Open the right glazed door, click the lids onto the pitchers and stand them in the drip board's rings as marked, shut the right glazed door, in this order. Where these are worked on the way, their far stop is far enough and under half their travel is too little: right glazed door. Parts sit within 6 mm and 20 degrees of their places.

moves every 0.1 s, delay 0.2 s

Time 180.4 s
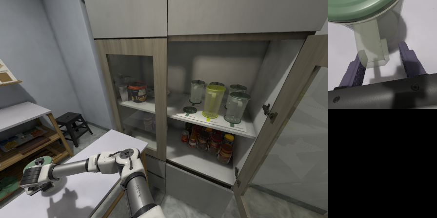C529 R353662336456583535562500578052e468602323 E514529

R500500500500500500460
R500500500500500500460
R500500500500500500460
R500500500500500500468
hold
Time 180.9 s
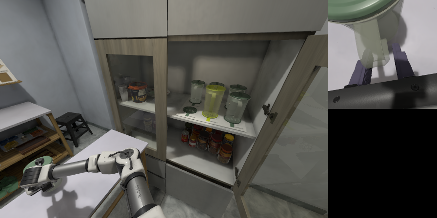C529 R353662336456583535562500578022e468602323 E514529

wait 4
R504485501
R509471504500502500500
R523464510500506500500
R537467514500509500500
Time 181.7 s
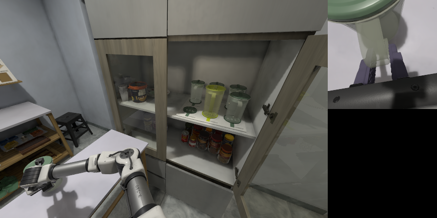C529 R354658336457583535563500578021e470599325 E514529

R545470517500511500500
R547473517500511500500
R548474517500511500500
R549474516500511500500
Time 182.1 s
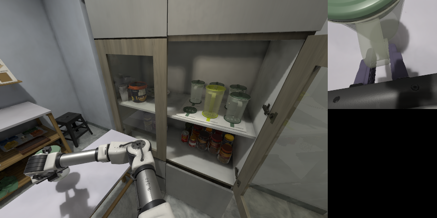C529 R369645342462583540572500569022e483593330 E514529

R550475515500511500500
R550475515500511500500
R550476515500511500500
R550476515500510500500
